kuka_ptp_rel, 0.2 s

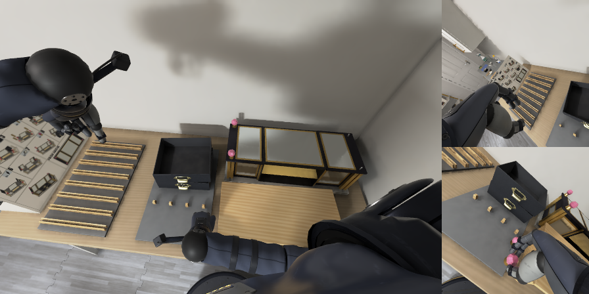R joints -3 12 -54 105 -26 -88 81, 326 -49 88, -9 5 -99, 89 -44 -10, 21, tips 15 28 124, 25 63 126, 6 64 125, -10 42 56, -22 41 51. L joints 99 28 -92 110 63 -103 107, 530 101 475, 0 0 -100, -87 -50 0, 29, tips 15 -25 124, 24 -68 125, 7 -69 125, -10 -40 66, -21 -39 60. Torso joints 922. Base. Head -25 52. Camera 118 -32 827, 56 -26 -79, -43 -90 0

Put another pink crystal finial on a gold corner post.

R: PTP_REL {A1 -0.10, A2 0.07, A3 0.09, A4 0.84, A5 -0.01, A6 -0.62, A7 -0.39}
R: GRIP(6.0)
R: SET_index({index_x -0.5, index_y -0.9, index_z -1.0})
L: GRIP(29.0)
